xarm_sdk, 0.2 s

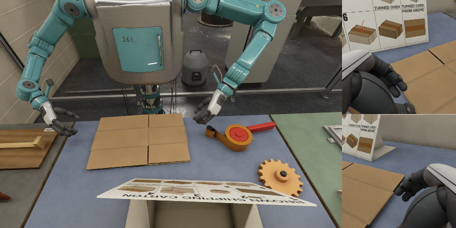R 355 -285 82, -14 68 -72, 98 20 0, 67, tips 15 6 125, 21 88 126, 4 88 125. L 346 233 105, -19 -64 -74, -98 12 15, 22, tips 15 -28 125, 21 -66 125, 4 -65 125. Base. Camera 839 125 616, -70 0 -71, 2 100 -2
right.set_servo_cartesian([355.2, -284.8, 82.0, 180.0, -43.8, 101.5])
right.set_gripper_position(590)
right.move_thumb(15.1, 6.1, 124.5)
right.move_index(21.1, 87.8, 125.7)
right.move_middle(4.1, 87.8, 125.1)
left.set_servo_cartesian([346.0, 232.8, 104.7, 168.3, -40.8, -89.2])
left.set_gripper_position(197)
left.move_thumb(15.1, -28.1, 124.6)
left.move_index(21.1, -65.5, 125.3)
left.move_middle(4.2, -65.4, 125.4)
base.move(0.0, 0.0, 0.0)

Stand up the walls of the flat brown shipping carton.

right.set_servo_cartesian([355.4, -283.4, 72.0, 180.1, -43.8, 101.5])
right.set_gripper_position(593)
right.move_thumb(15.3, 5.8, 124.5)
right.move_index(21.1, 87.6, 125.6)
right.move_middle(4.1, 87.7, 125.2)
left.set_servo_cartesian([346.6, 225.1, 84.2, 169.0, -38.2, -90.2])
left.move_thumb(15.3, -28.3, 124.6)
left.move_index(21.0, -65.4, 125.5)
left.move_middle(4.2, -64.7, 124.9)
base.move(0.0, 0.1, 0.0)
